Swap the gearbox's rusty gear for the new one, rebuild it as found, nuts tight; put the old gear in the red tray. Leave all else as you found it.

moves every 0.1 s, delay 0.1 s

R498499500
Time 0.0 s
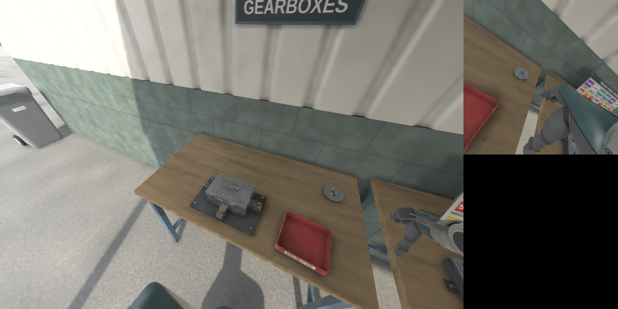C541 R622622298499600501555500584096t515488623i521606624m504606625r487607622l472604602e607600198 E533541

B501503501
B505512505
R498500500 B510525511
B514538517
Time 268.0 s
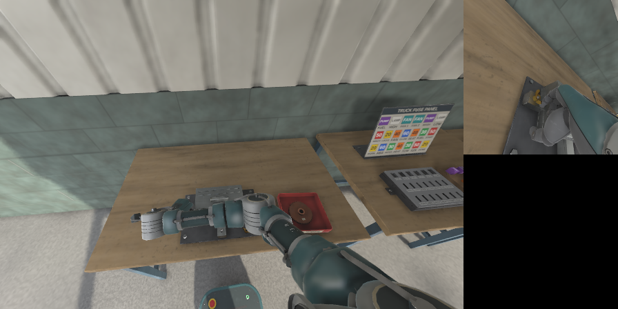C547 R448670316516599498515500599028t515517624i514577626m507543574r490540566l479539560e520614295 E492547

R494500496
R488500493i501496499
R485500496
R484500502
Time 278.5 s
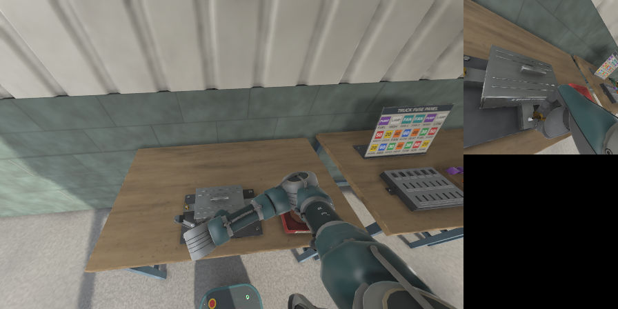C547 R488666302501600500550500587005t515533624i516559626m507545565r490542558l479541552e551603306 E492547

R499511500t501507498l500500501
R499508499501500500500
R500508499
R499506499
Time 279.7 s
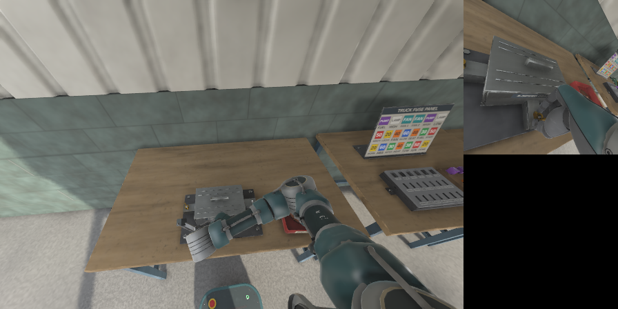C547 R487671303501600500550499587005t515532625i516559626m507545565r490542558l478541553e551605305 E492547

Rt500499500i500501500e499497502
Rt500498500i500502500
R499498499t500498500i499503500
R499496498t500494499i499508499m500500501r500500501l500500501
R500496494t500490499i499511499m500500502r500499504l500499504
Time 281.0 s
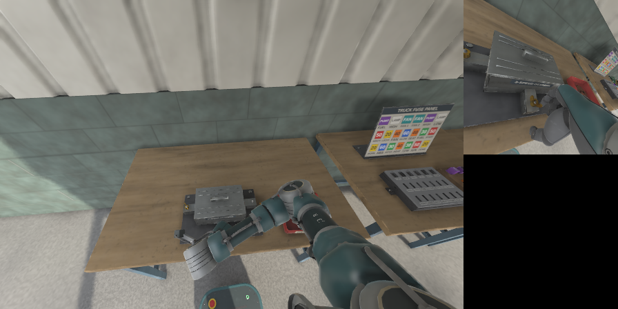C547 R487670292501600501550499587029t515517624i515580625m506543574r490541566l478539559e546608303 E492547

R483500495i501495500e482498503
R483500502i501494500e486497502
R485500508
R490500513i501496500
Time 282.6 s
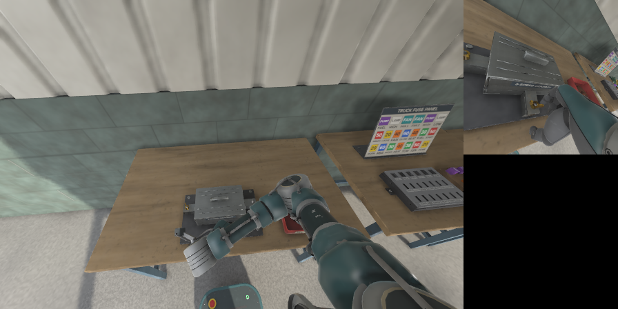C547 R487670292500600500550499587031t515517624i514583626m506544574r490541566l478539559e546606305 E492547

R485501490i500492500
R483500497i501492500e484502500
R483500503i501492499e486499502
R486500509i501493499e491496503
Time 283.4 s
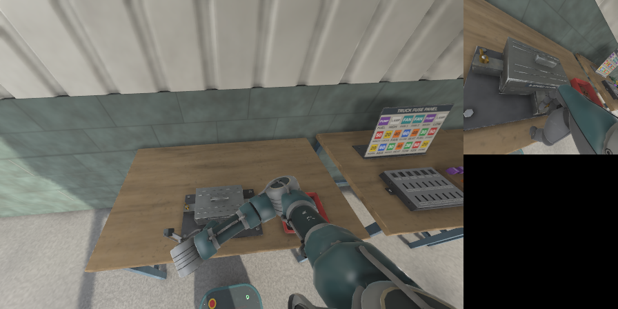C547 R480670296501600500550500587025t515517624i515571625m506543574r490541566l478539559e541605306 E492547

R512500509i501504501
R515500503i500506501
R516500497i499507501
R514501490i499508501e509499500
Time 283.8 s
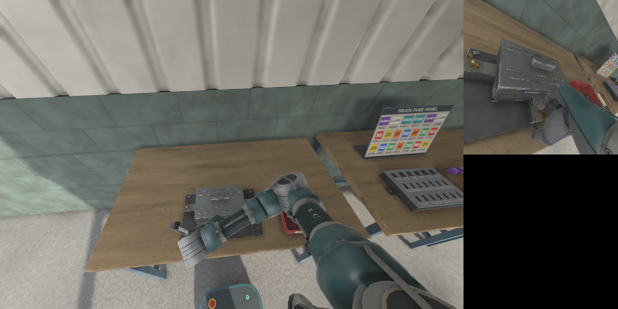C547 R485670300500600500550500587025t515517624i517571625m506544574r490541566l478539559e547604306 E492547

R511501485i498508500
R506501482i498505500
R501501481
R493501483i499497500
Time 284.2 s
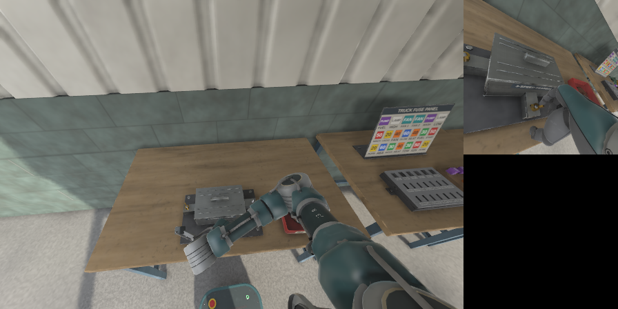C547 R488670294500600500550499587031t515517624i515583626m506544574r490541566l478539559e547605305 E492547

R489500487i499495499
R490500492i500493499
Ri501492499
Ri501492500
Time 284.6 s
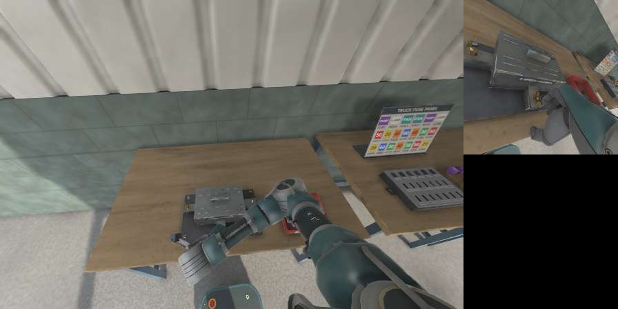C547 R485670291501600500550499587030t515517624i514581625m506544574r490541566l478539559e544607304 E492547

Ri501493500
Ri501493500
R497500498
R491500498
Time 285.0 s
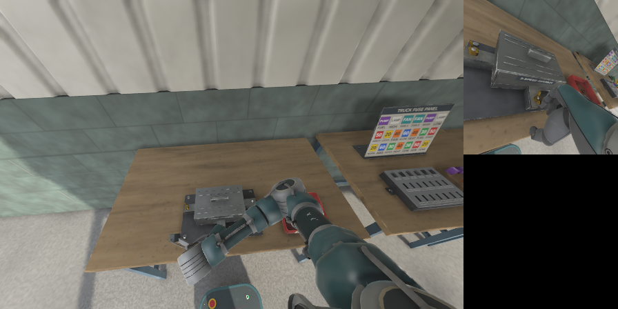C547 R485670291501600500550500587027t515517624i514576625m506544574r490541566l478539559e544608304 E492547

R486500501i501497500
R485500506e489497503
R489500510i502498500e493494505
R494500514i501500500
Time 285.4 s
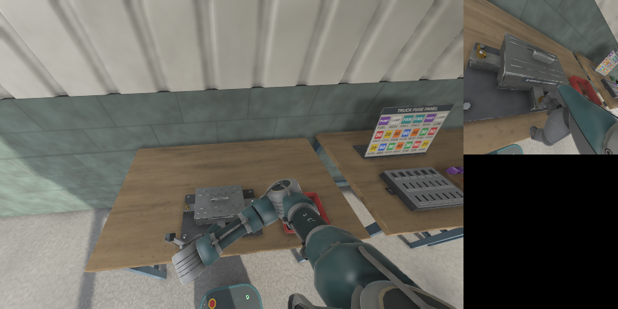C547 R480670292501600500550500587025t515517624i515572625m506543574r490541566l478539559e539607305 E492547

R500500515i501503500
R506500515i500505501
R511500512i500507501
R514500506i499507501
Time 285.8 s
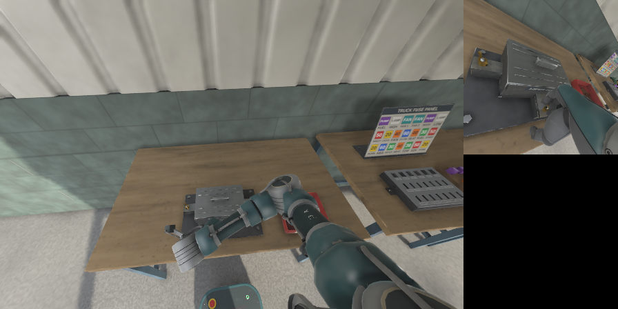C547 R481670299501600500550500587025t515517624i516571625m506544574r490541566l478539559e543604306 E492547

R516500500i499507500
R515501493i498507500
R512501488i498507500e507500499
R508500484
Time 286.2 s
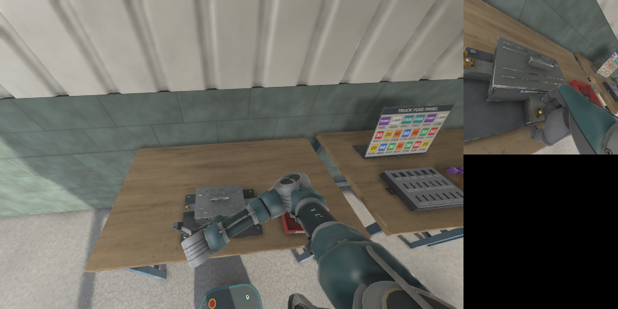C547 R487670298500600500550500587028t515517624i516577625m506544574r490541566l478539559e548604306 E492547

R504500482i498501500
R498500483i499498500
R494500487i499495500
R491500490i500493500
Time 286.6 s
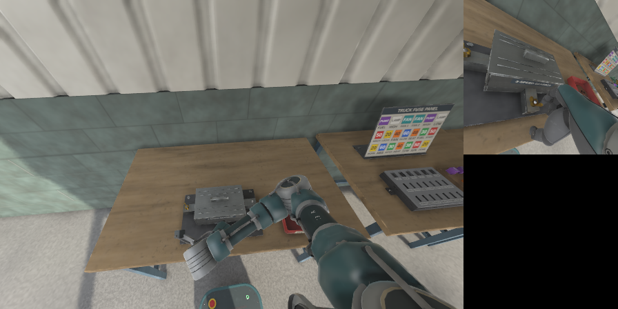C547 R488670292501600500550499587032t515517624i514584626m506544574r490541566l478539559e546606304 E492547

R489500492i501491500
R489500495i501490500
R490500497i502488500
Ri503486499
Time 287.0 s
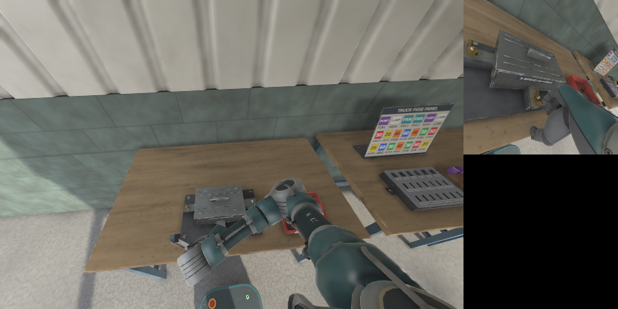C547 R484671290501600500550499586032t515517624i512585626m506544574r490541566l478539559e542608303 E492547

Ri503484499
Ri504483499
Ri504482498
R494499497i504480498
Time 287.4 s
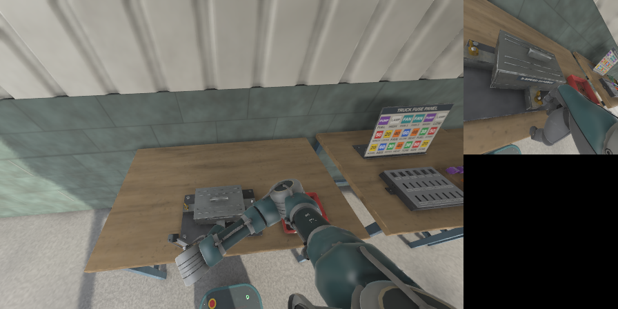C547 R484671291502600500551499586031t515517624i513584625m506544574r490541566l478539559e542608303 E492547

Ri505480498
Ri505479498
Ri505478497
Ri505478497
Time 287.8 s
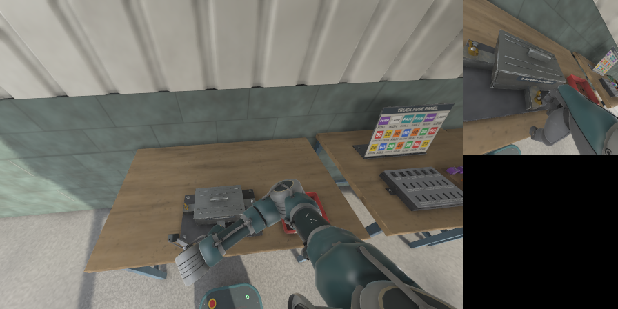C547 R484671291502600500551499586030t515517624i514581625m506544574r490541566l478539559e542608303 E492547

R496500497t500502500i503493499
R502499499t500506499i502490499m500500499r500500499e507494504
R507499502t501521496i503477496m500500497r500500497l501500498
R508497505t503535489i505462490
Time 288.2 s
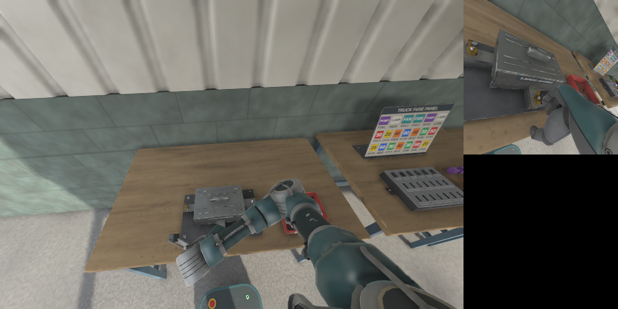C547 R486671291501600500551499586025t515521624i515578625m506544574r490541566l478539559e545607304 E492547

R506495504t504539483i506459483m500500497r500500497l501500497
R503493503t499483504i498514503m500500502r500500502l500500502
R503488503500499500500i497522506m500500503r500500502l500500502
R511477510500495500500m500500502
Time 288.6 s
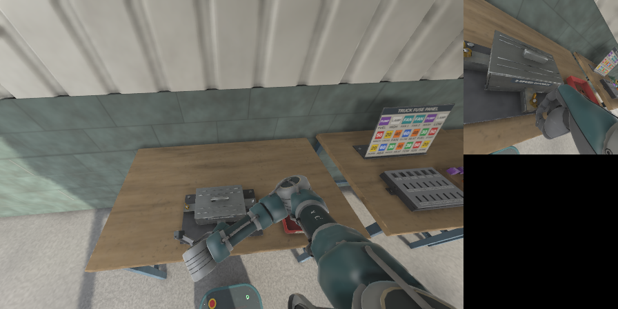C547 R488668293501600500550500587000t516537621i517560622m506543572r490540564l479539558e548605306 E492547

R521472519500491500500i498508501m500500501r500500501l500500501e530468515
R532478528500487500500i499501500m500500501e545458514
R539487533500485500500e556455506
R542493535500484500500e561455496
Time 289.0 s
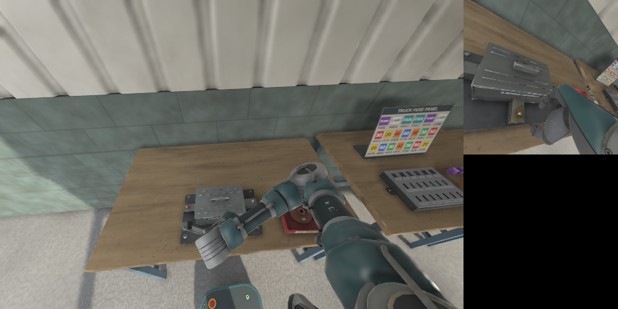C547 R499659303500600500536500593024t515520624i515574625m506543574r490540566l479539559e567588310 E492547

R541498535500483500500e559457488
R541503536501483500500e557462480
R540506536501483500500e554471472
R540511535500483500500e550483465
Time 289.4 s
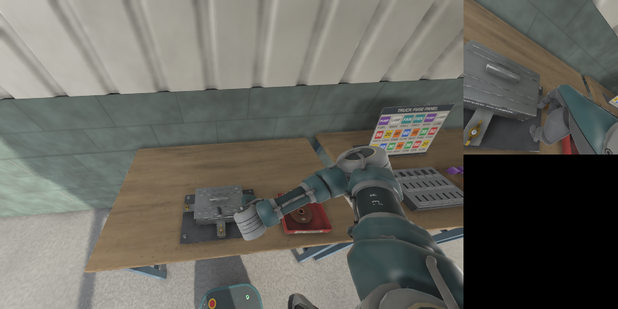C547 R517659318500600500512500599024t515520624i515574625m506543574r490540566l479539559e590573303 E492547

R539517533500484500500e542491465
R537524531500485500500e528500471
R530530526501488500500
R519532517501492500500
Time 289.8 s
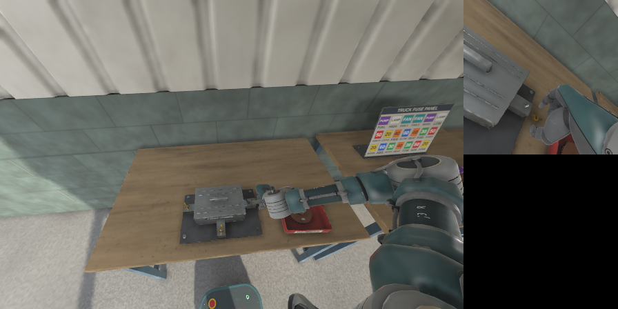C547 R533667333501600500489500599024t515520624i515574625m506543574r490540566l479539559e602571291 E492547

R509527507500496500500
R502514502
hold
hold
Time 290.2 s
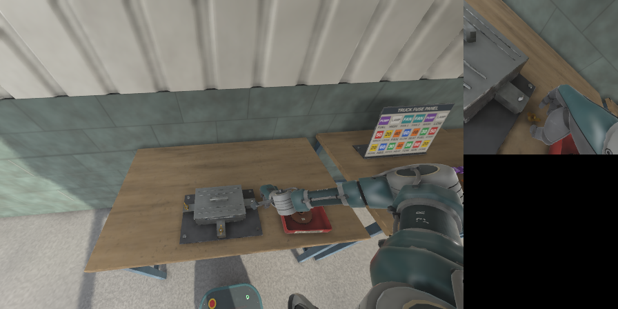C547 R537676337501600500483500599024t515520624i515574625m506543574r490540566l479539559e602574291 E492547

hold
hold
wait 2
R499511499t500505500i500496500
R500521499t500506500i500495500
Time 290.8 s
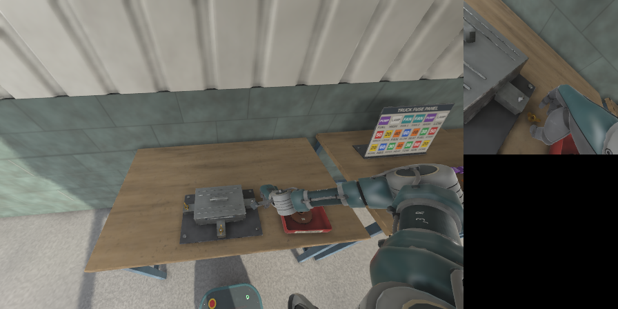C547 R537677337500600500484500599024t515520624i515574625m506543574r490540566l479539559e601575291 E492547

R500519499i500495500
R500509499t500505500i500495500
R499503499t500504500i500495500
Rt500504500i500495500
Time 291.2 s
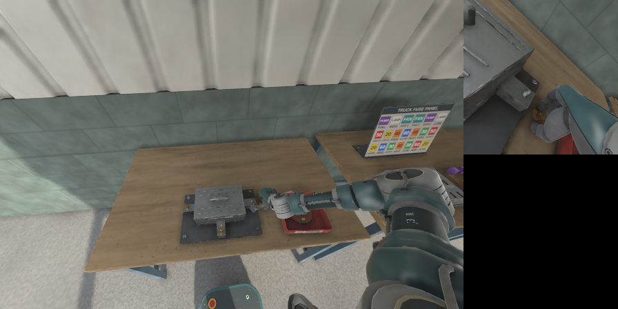C547 R537683337500600501484500599014t515527624i515568626m506543574r490540566l479539559e600579292 E492547

Rt499504500i500494500
Rt500504500i501493500
Rt500504500i501493500
Rt500504500i501492499
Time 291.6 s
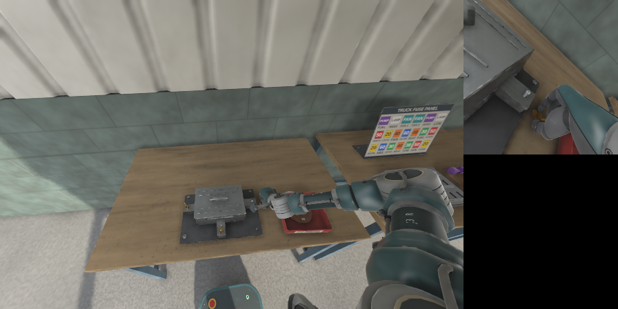C547 R537683337500600501484499599008t515531624i515564626m506543574r490540566l479539559e600579292 E492547

Rt500505500i501491499
Rt500503499i501494498
R500499497t501509497i502489496m500500498r500500498l500500498
R499493497t501514495i502485494m500500497r500500497l501500497e502493501
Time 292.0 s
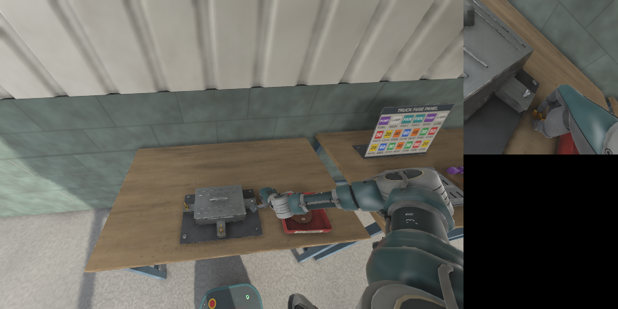C547 R538683337500600500484500599005t515532625i516560626m506544574r490540565l478539559e600579292 E492547

R496476499t501513496i501488496m500500497e505485500
R492460499t501508497i501493498m500500497r500500497l501501497e509477498
R484454497t501507498i501494499m500500497r500500497e507476500
R476457495i501493498m500500497l500500498e500482505
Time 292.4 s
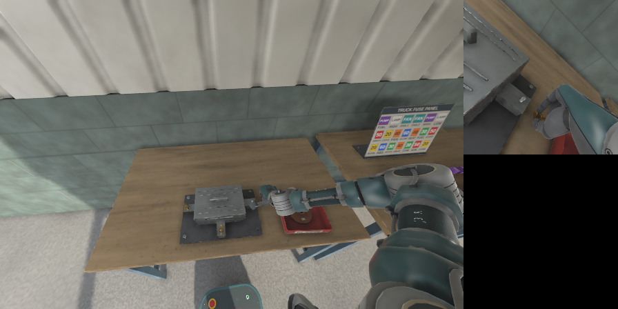C547 R535672336500600501484499599004t515532624i516560626m506544571r490540562l479540556e602571292 E492547

R469469495t501509498i501491498m500500497r500500497l500500498e492492511
R468484495500501500500t501506498i501493498m500500497r500501498e486500515
R479497496m500500497l500501499
R492505497
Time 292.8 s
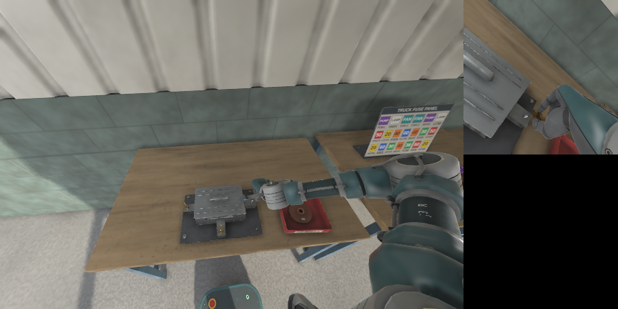C547 R523661335500600501484499599005t515532624i516560626m506544567r490541559l479540553e597570297 E492547

R499505498t500507498i501494498r499501499
hold
R499500499
hold
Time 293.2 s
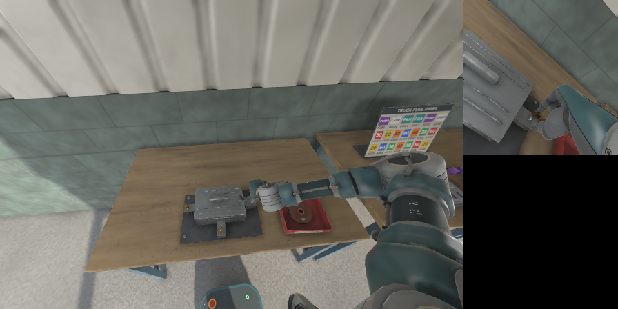C547 R523663334500600501485500599005t515532624i516560626m507544566r490542558l478541553e597571297 E492547

hold
hold
hold
R499507501
R499515502
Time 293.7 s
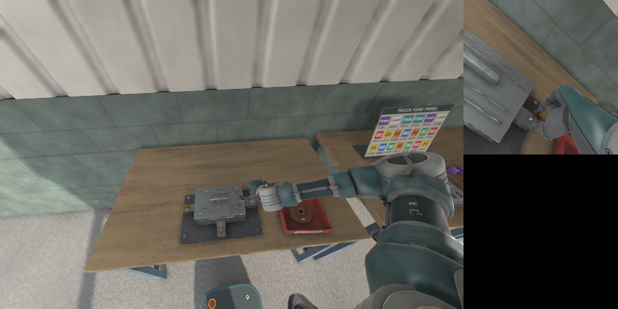C547 R523663334500600501485499599005t515532624i516560626m507544566r490542558l478541553e597572297 E492547

R499515501
R499511500
R499508499
R499507499
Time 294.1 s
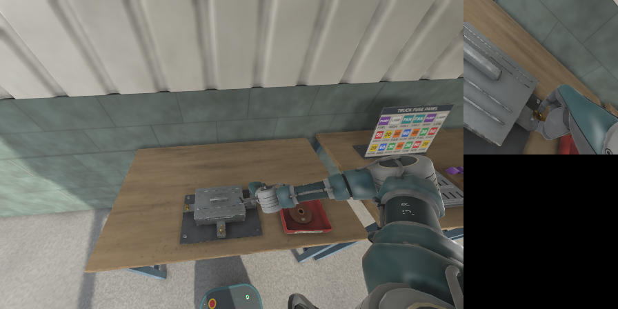C547 R523669335500600500485500599005t515532624i516560626m507544566r490542558l478541553e595575298 E492547

R499506499
R499504499
R499502499
hold
